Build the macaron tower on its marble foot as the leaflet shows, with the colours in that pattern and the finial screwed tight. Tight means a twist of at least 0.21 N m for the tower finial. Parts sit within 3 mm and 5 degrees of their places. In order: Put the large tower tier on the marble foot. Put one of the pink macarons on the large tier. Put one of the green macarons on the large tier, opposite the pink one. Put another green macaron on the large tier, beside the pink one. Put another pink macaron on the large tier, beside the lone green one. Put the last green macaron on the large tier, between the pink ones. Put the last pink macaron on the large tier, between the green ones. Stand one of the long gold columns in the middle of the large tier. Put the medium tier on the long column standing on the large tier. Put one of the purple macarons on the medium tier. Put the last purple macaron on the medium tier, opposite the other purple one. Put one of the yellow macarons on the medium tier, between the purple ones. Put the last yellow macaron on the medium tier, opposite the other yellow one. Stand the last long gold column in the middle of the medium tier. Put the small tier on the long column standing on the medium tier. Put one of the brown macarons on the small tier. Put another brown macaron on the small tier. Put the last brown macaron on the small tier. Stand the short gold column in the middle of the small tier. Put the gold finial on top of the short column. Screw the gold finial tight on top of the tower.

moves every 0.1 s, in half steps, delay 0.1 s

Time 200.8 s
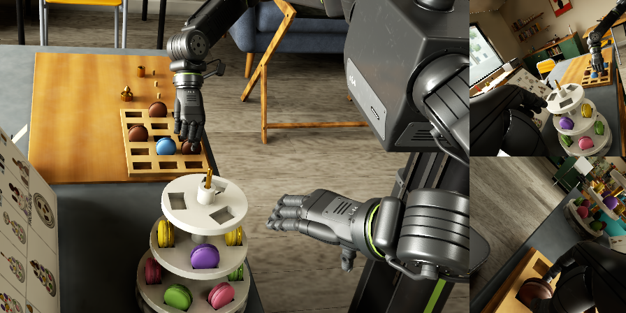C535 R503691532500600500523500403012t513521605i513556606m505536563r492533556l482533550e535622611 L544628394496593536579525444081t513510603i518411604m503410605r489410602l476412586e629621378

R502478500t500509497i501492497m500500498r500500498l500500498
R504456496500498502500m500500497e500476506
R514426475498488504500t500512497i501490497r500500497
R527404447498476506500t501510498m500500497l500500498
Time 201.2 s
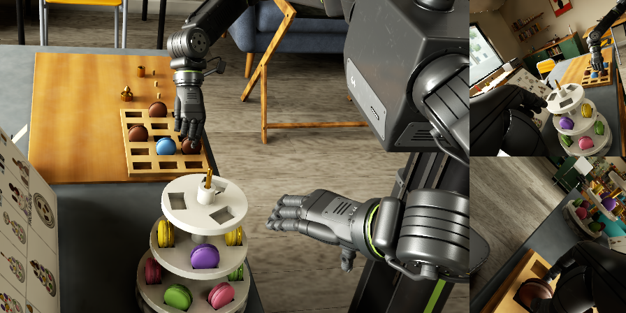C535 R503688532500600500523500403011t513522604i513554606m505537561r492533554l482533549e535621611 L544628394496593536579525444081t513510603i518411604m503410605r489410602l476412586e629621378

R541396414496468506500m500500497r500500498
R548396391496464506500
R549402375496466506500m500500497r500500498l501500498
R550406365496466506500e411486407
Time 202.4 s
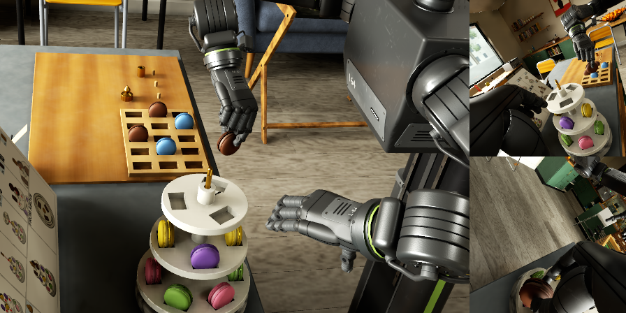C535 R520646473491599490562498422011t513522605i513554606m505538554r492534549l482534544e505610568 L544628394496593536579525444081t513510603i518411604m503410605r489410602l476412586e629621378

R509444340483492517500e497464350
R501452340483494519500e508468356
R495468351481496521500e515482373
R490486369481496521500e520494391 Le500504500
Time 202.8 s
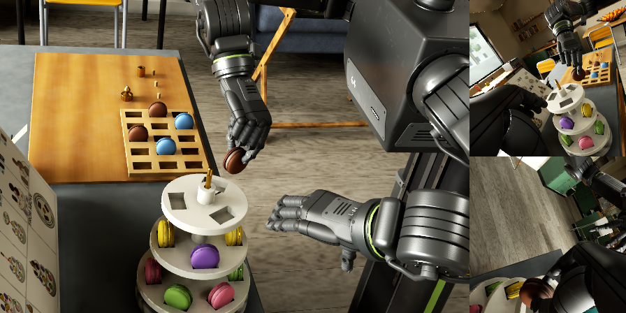C535 R522637447484597483567498426011t513522605i513554606m505538554r492535548l482535543e504604543 L544628394496593536579525444081t513510603i518411604m503410605r489410602l476412586e629621378

R489510407483496517500e516510427
R491528445485496513500e511522457
R493526476e503518484
hold
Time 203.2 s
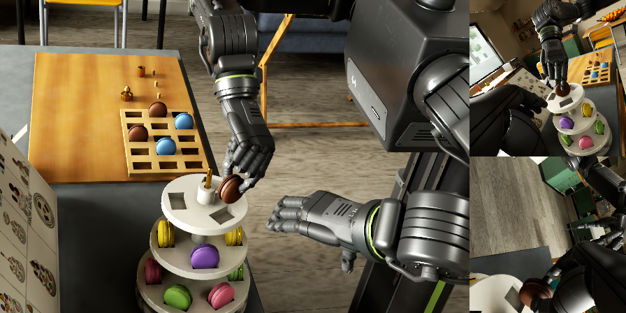C535 R520637429476594474569498428011t513522605i513554606m505538554r492535548l482535543e506604529 L544628394496593536579525444081t513510603i518411604m503410605r489410602l476412586e629621378

hold
hold
hold
R500512504498498500500
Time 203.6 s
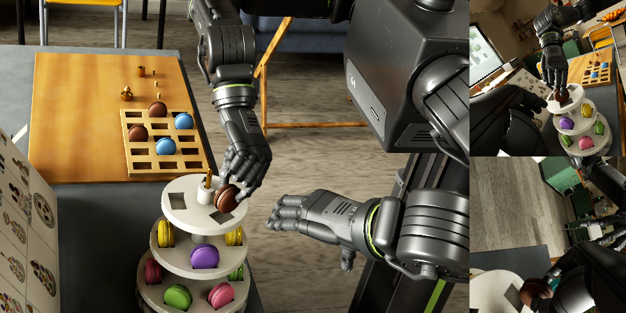C535 R520639428474592472570498428011t513522605i513554606m505538554r492535548l482535543e506605529 L544628394496593536579525444081t513510603i518411604m503410605r489410602l476412586e629621378

R498524506498496500500t500509498i501492498m500500501l500500501
R498530508t500508499r499500501l500499501
R500528506t500507499i501493499m500499502r499500502l500499502
R502520504
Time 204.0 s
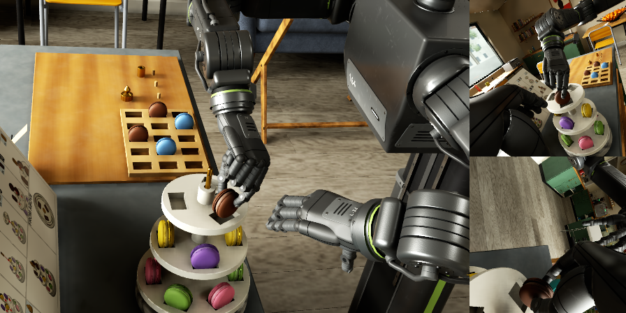C535 R519642428475592471571497429011t513522605i513554606m505538555r492535548l482535544e506607529 L544628394496593536579525444081t513510603i518411604m503410605r489410602l476412586e629621378

R502514502i501493499m500499502r500500502
Rt500506499i501493498m500500502l501500501
hold
Ri501494498r500500501
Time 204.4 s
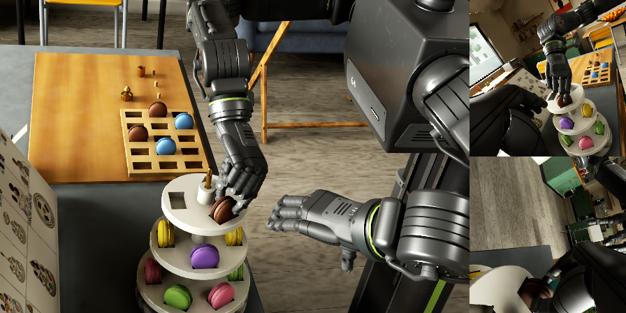C535 R519645428475592471571497430011t512522605i513554606m505536557r491535551l482534546e506609530 L544628394496593536579525444081t513510603i518411604m503410605r489410602l476412586e629621378

R502500504m500500501l500500501
hold
hold
Rt500503499i500497499
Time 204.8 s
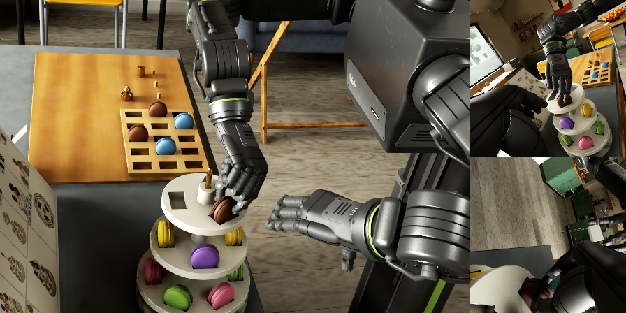C535 R519645428475592471571497430011t512522605i513554606m505537558r491535551l482534547e506609530 L544628394496593536579525444081t513510603i518411604m503410605r489410602l476412586e629621378

R502500502t501500500i500499500
Rt500499500i500501500l500500499
Rt500498500i500502500
R502496502t500498500i500502500
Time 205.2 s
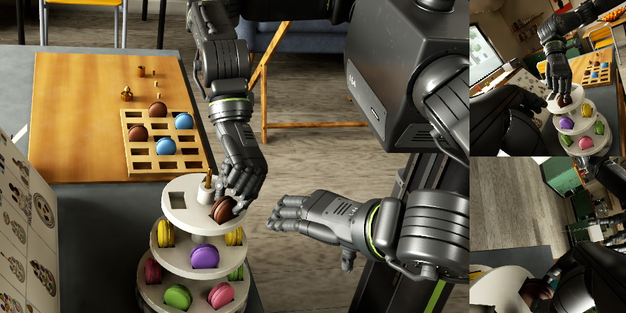C535 R519645428475592471571497429013t512520605i513555606m505537558r491535551l482534547e506609530 L544628394496593536579525444081t513510603i518411604m503410605r489410602l476412586e629621378

R502488502t500497500i500503500
R500472506500502498500t501497500i500505500m500500501r500500501l500500501
R497460514502506498500t501499500m500500502r500500502
R489466545504512494500i500502500
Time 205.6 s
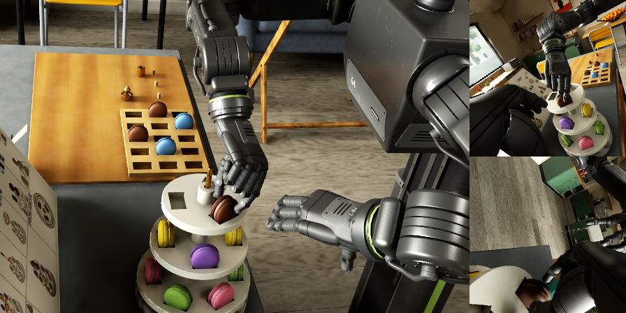C535 R519643428475592471570497429018t512517605i513559606m505537559r491535552l481534547e506609530 L544628394496593536579525444081t513510603i518411604m503410605r489410602l476412586e629621378

R481482581508518492500m500500502r500500502l500500501e484480569
R473508617510520493500m500500502l500500501e482492603
R464526640510520493500e487506627
R457540650508518492500m500500502r500500501l501500501e494516636
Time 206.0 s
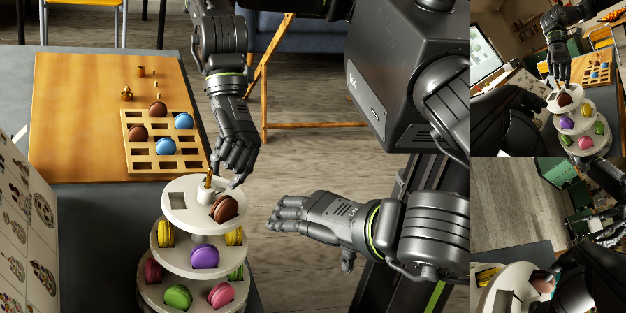C535 R516641441476594477563498423018t513518605i513561606m505536561r491535554l481534548e504606539 L544628394496593536579525444081t513510603i518411604m503410605r489410602l476412586e629621378

R455548654509516490500t500501499m500500501l501499502
R453552654506514492500r500499501
R451552651506514492500
R447554651504514494500e538526636
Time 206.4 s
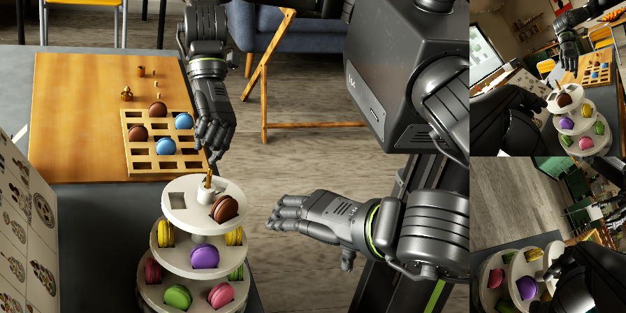C535 R508648465478596482556498417017t513519604i513561606m505536562r492534555l482533550e504609562 L544628394496593536579525444081t513510603i518411604m503410605r489410602l476412586e629622378

R445556651504514496500
R445556651502514496500
R443556651502516498500
R441556649500516498500
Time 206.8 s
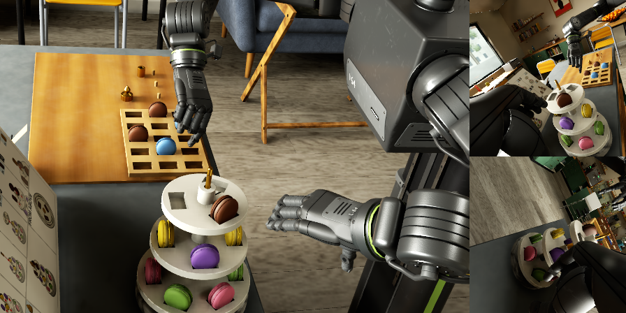C535 R499657488479597485549497413017t513519604i513561606m505536562r492534555l482533550e511614583 L544628394496593536579525444081t513510603i518411604m503410605r489410602l476412586e629621378

R439556649500516500500
R437558647498516500500e567512582
R435560644498516500500e564506572
R436562640496518502500
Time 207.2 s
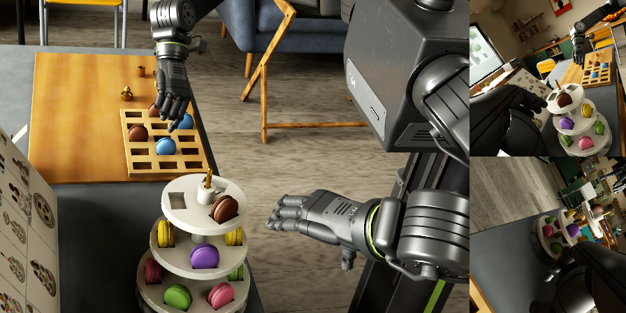C535 R489666512478597486541496409017t513519604i513561606m505536562r492534555l482533550e522617600 L544628394496593536579525444081t513510603i518411604m503410605r489410602l476412586e629621378

R438564637496518502500
R445564621496520502500
R452562599496520502500
R466556568498518502500
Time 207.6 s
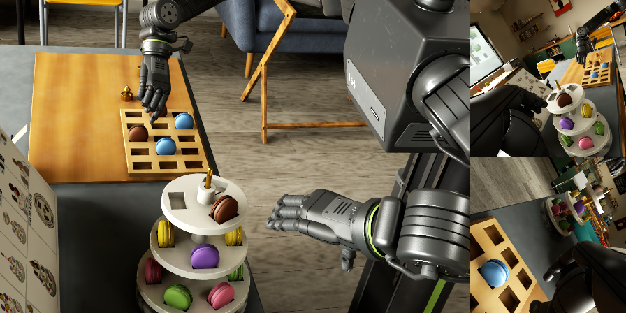C535 R479676532476596485532493405017t513519604i513561606m505536562r492534555l482533550e531619609 L544628394496593536579525444081t513510603i518411604m503410605r489410602l476412586e629621378

R479548543500514500500
R491530521
hold
hold
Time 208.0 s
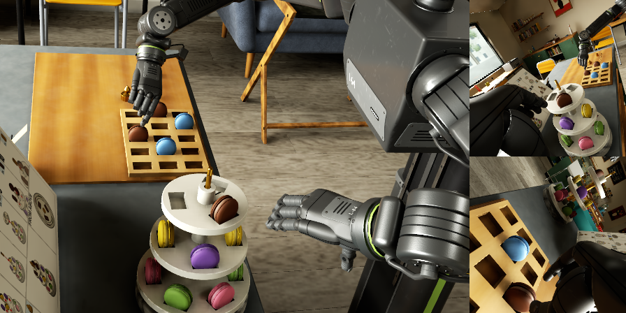C535 R475684539476596486525493403017t513519604i513561606m505536562r492534555l482533550e533621610 L544628394496593536579525444081t513510603i518411604m503410605r489410602l476412586e629621378

hold
hold
R502516500500502502500
R504532500
R504542498
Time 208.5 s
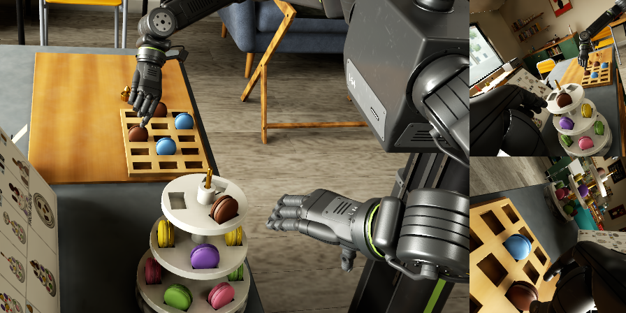C535 R475685539475596487524493403017t513519604i513561606m505536562r492534555l482533550e533622610 L544628394496593536579525444081t513510603i518411604m503410605r489410602l476412586e629621378

R504538498
R502526500
hold
R502504500
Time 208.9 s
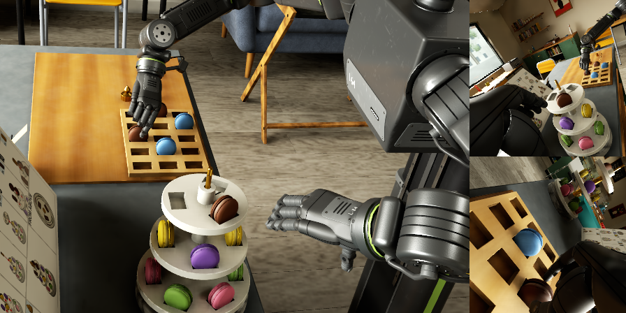C535 R475691539475596487524493403017t513519604i513561606m505536562r492534555l482533550e533624609 L544628394496593536579525444081t513510603i518411604m503410605r489410602l476412586e629621378

hold
hold
Rt500504500i500493499
hold
Ri500493500
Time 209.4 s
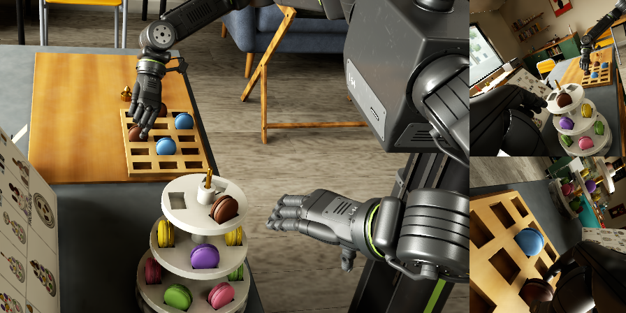C535 R475691539475596487524493403014t513520604i513558605m505536562r492534555l482533550e533625609 L544628394496593536579525444081t513510603i518411604m503410605r489410602l476412586e629621378

Rt500500501i500499500
Rt500503500i501496499
Rt500507499i501493498m500500497r500500498l500500498
R502488502
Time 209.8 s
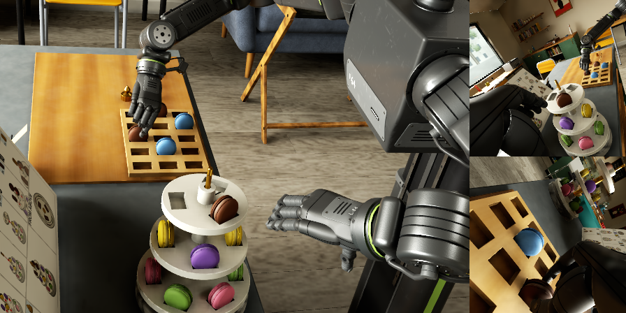C535 R475691539475596487524493403012t513521605i513555605m505536562r492534555l482533550e533625609 L544628394496593536579525444081t513510603i518411604m503410605r489410602l476412586e629621378

R502470502t501509498i501492498r500500497l501500498e502482506
R505444488503506488500m500500497l501501498e492470502
R512420463506516468500r500500498
R522408431509526450500m500500497r500500498l500500498
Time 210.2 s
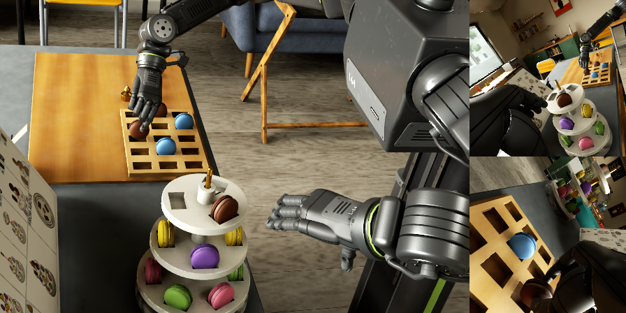C535 R475686538477597488522493403011t513522605i513554605m506536558r492534552l482533547e533623609 L544628394496593536579525444081t513510603i518411604m503410605r489410602l476412586e629621378

R534408400509530442500
R543418378508530440500m500500498r500500498l500500498
R550426367505528444500
R552430363503526446500e436484426
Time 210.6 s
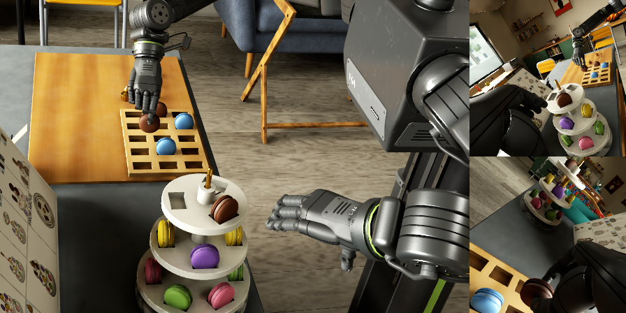C535 R481672523506600494505494400011t513522605i513554605m506537556r492534550l482533545e526618604 L544628394496593536579525444081t513510603i518411604m503410605r489410602l476412586e629621378

R554432361501524450500m500501499r500501499l500501499e440482424
R552432361499522454500e443482419
R552434361496520458500e449488417
R552432361494520460500e453486415
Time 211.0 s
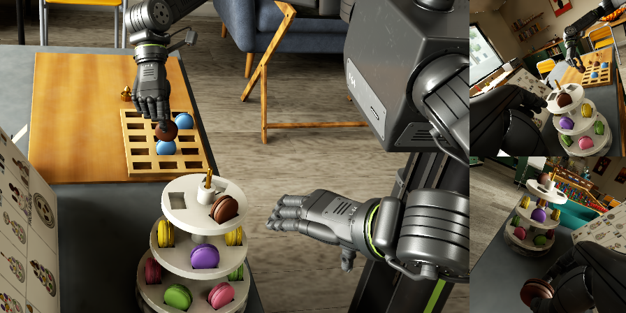C535 R490661500532594493490496401011t513522605i513554605m506537555r492534549l482534544e516616592 L544628394496593536579525444081t513510603i518411604m503410605r489410602l476412586e629621378

R552430363492518461500r500501499e457486411
R552428363492516463500
R550428365492516463500
R550430365490514465500
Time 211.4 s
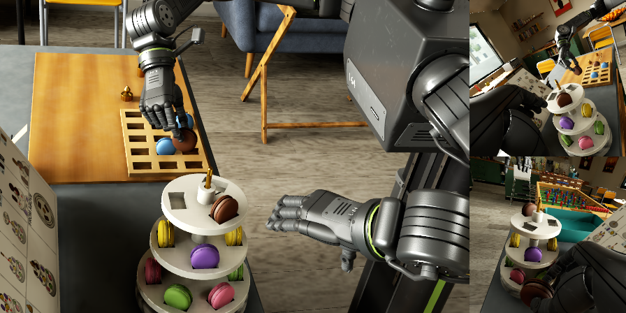C535 R499650477550585486480496402011t513522605i513554605m506537555r492535548l482535544e508613578 L544628394496593536579525444081t513510603i518411604m503410605r489410602l476412586e629621378

R548430367490514465500e478490403
R543440374488514465500e484498405
R539456388488514465500e489506411
R531482414490512469500e496522432
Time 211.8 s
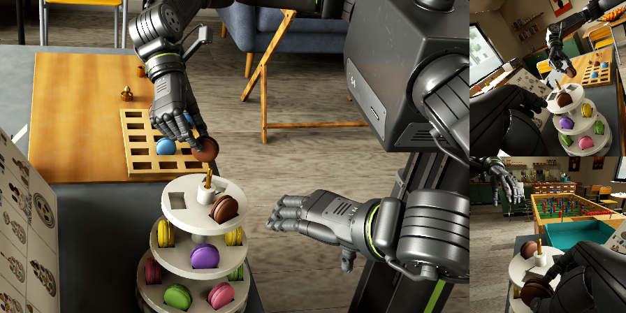C535 R507640456565573479472497404011t513522605i513554605m506537555r492535548l482535544e504611562 L544628394496593536579525444081t513510603i518411604m503410605r489410602l476412586e629621378

R519508445491510475500e500528458
R510520473493508484500e503532480
R504518492e502522492
R502510500
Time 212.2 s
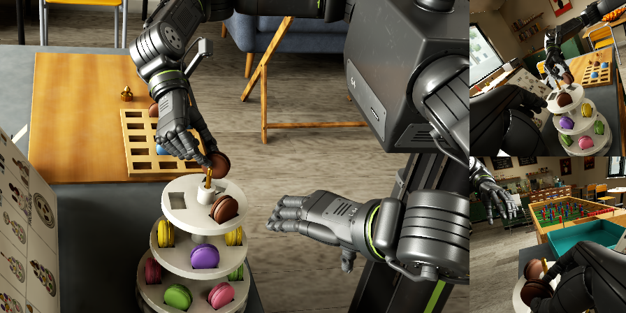C535 R510640446573563473467497406011t513522605i513554605m506537555r492535548l482535544e504615553 L544628394496593536579525444081t513510603i518411604m503410605r489410602l476412586e629621378

hold
hold
hold
hold
hold
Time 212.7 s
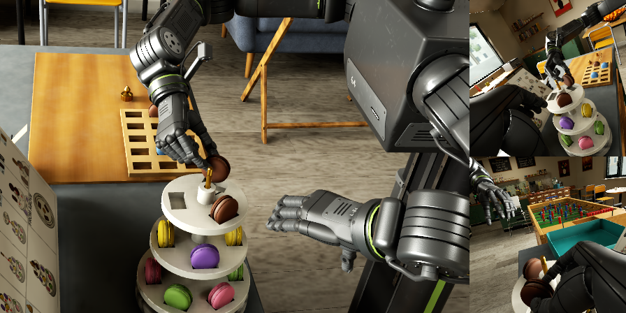C535 R510641446573562472466497406011t513522605i513554605m506537555r492535548l482535544e504616553 L544628394496593536579525444081t513510603i518411604m503410605r489410602l476412586e629621378

R502498504
hold
R502498504
R502498504
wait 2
R504514502t501507498i500494499
R504528502t501506499i500495499r500500501l500500501
R504532502500498500500t501505499i500496499m500500501
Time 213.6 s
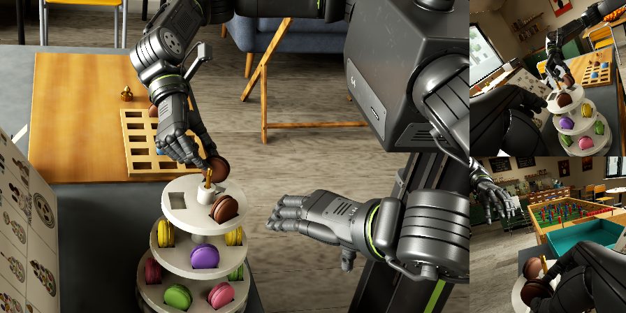C535 R510642446573562472466497406011t513522604i513555606m506537555r492535548l482535544e504617553 L544628394496593536579525444081t513510603i518411604m503410605r489410602l476412586e629621378

R502526502t501504499m500499502r500500502l500499502
R502516502r500499502
Rt500504499m500500502
Rl501500501
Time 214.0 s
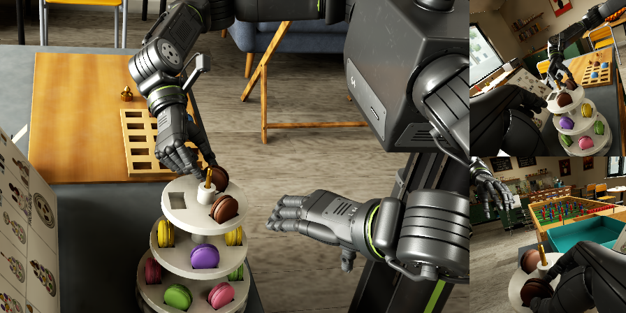C535 R510646446573562472467497406011t514522604i512555605m506536556r492535550l482534546e505620553 L544628394496593536579525444081t513510603i518411604m503410605r489410602l476412586e629621378

Rt500504499i501496499m500500502r500500501
hold
Rl500500501
Rt500502500i500498500
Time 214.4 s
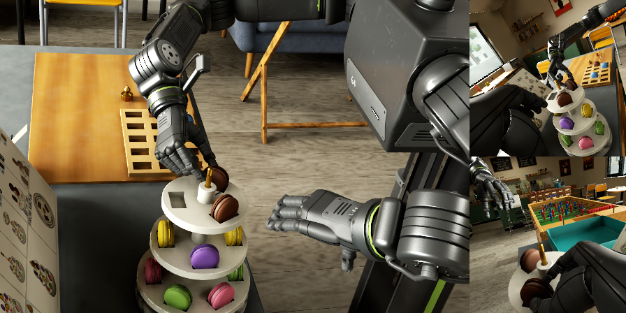C535 R510646446573562472467497406011t513522604i513555605m506537558r492535552l482534546e505620553 L544628394496593536579525444081t513510603i518411604m503410605r489410602l476412586e629621378

Rt500501500i499500500m500500499l500500499
Rt500499500i500501500r500500499l500500499
Rt500498500i500502500
R502496502t500497500i500502500
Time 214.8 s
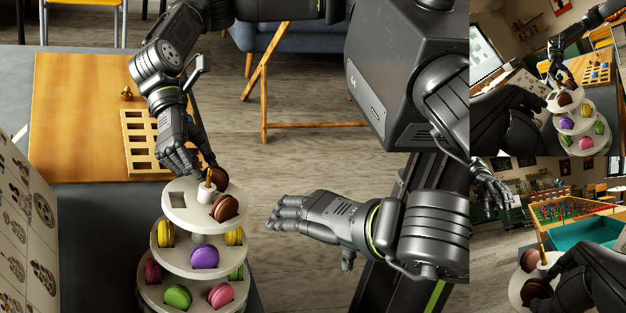C535 R510646446573562472467497406013t513521605i513556605m506537557r492535551l482534546e505620553 L544628394496593536579525444081t513510603i518411604m503410605r489410602l476412586e629621378

R502494502t500497500i500503500
R502480504500498504500t500499500i500503500m500500502r500500502l500500501
R502462508503496510500
R498454532507494520500m500500504l500500502
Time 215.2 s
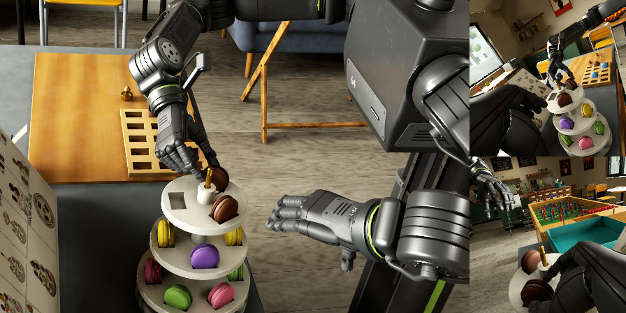C535 R510645446573563473468496405017t513518604i513559606m506536558r492534552l482534546e505619553 L544628394496593536579525444081t513510603i518411604m503410605r489410602l476412586e629621378

R490464570512492533500t499500500r500500502e495434548
R482484607516492543500e503436584
R476508637517492545500m499500501r500500502l500500501e514448609
R471528655518494543500l500500501e523464618
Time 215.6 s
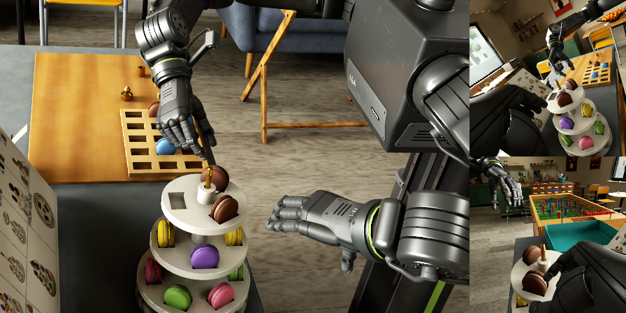C535 R508640457561577480472497404017t513518604i513560606m506536561r492534554l482534548e504611559 L544628394496593536579525444081t513510603i518411604m503410605r489410602l476412586e629621378

R471540661518494539500m500500501l500500501e533476620
R469546660516492535500r500499501l501499502
R469548660514492533500
R469552660514490531500
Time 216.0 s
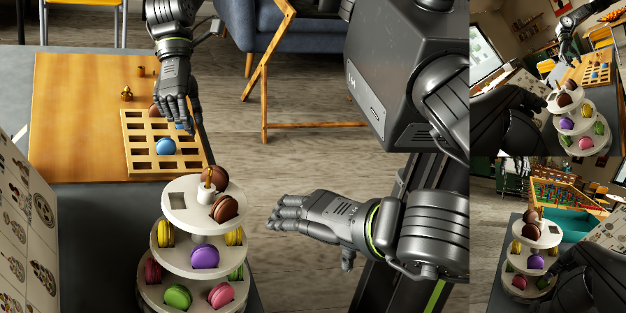C535 R502647482543589488475499403017t512518604i513560606m505536562r492534555l482533550e509606579 L544628394496593536579525444081t513510603i518411604m503410605r489410602l476412586e629621378

R469554660512488529500e564510606
R469554660512486527500e566508596
R469556660511482525500e571510590
R469556660511480525500e571512580
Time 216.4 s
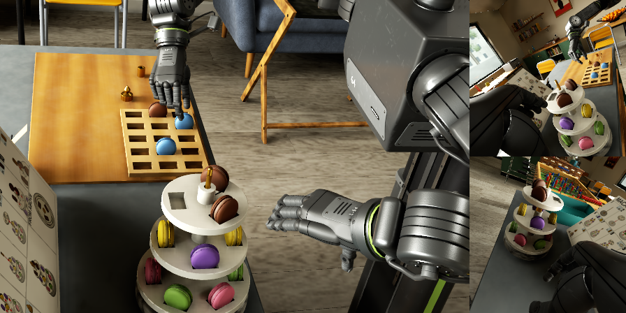C535 R496655507529596496481501402017t512518604i513560606m506536562r492533556l483533550e518607597 L544628394496593536579525444081t513510603i518411604m503410605r489410602l476412586e629621378

R469556660509478525500e570512570
R469556660509476525500
R467558660507474524500
R467560660507470522500
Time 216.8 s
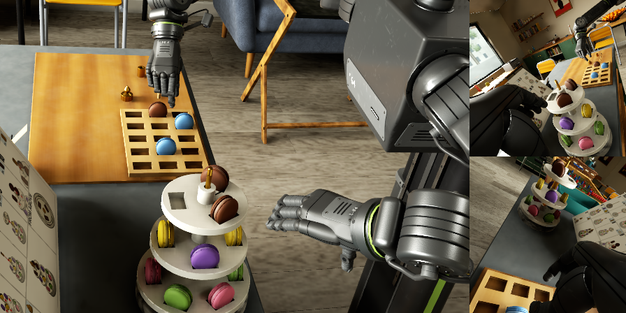C535 R490664532515599502492503400017t512518604i513560606m506536562r492533556l483533550e530609609 L544628394496593536579525444081t513510603i518411604m503410605r489410602l476412586e629621378

R467564658505466522500
R469566646503464522500
R477568627501464522500
R482564597501470520500
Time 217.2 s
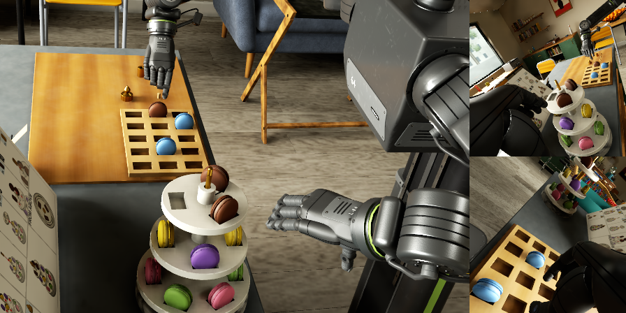C535 R484674556502600505509505401017t512518604i513560606m506536562r492533556l483533550e538612615 L544628394496593536579525444081t513510603i518411604m503410605r489410602l476412586e629621378

R490556564501478518500
R496542534501486514500
R499526516
hold
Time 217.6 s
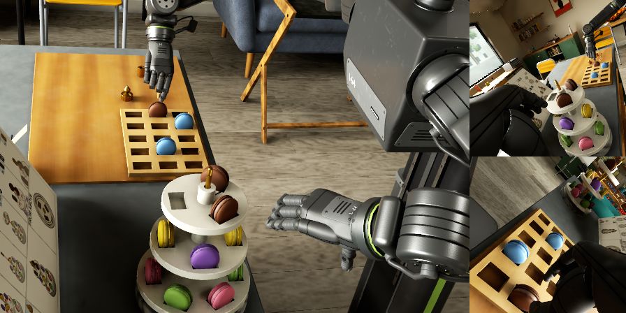C535 R482683566492600504521506402017t512518604i513560606m506536562r492533556l483533550e541614616 L544628394496593536579525444081t513510603i518411604m503410605r489410602l476412586e629621378

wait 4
R502498500
R502498498
hold
hold
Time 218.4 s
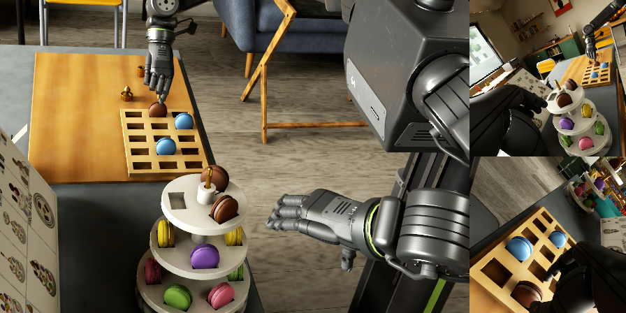C535 R482684567491600505522507403017t512518604i513560606m506536562r492533556l483533550e541614616 L544628394496593536579525444081t513510603i518411604m503410605r489410602l476412586e629621378

hold
R502514498
R500530498e486504491
R500540496500500498500
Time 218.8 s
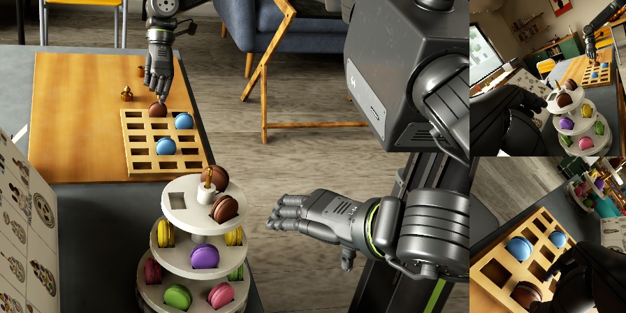C535 R482685566491600505522507403017t512518604i513560606m506536562r492533556l483533550e541614616 L544628394496593536579525444081t513510603i518411604m503410605r489410602l476412586e629621378

R500538498
R502526498
hold
hold
